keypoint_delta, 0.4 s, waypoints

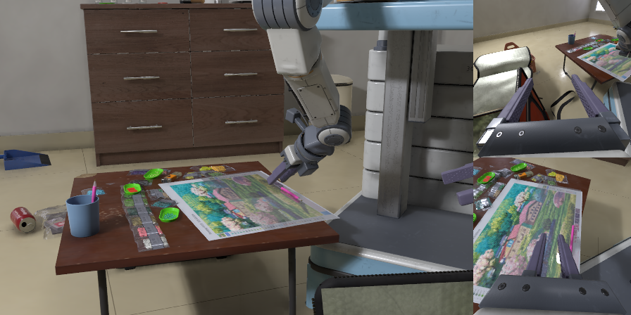R 91 350 1140, -39 64 66, 87 0 50, 23. L 312 229 698, -93 33 14, 14 -1 99, 80. Camera 411, 0 25 97, 100 1 0

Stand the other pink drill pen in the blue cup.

R551500482519499517524499506 L500500500
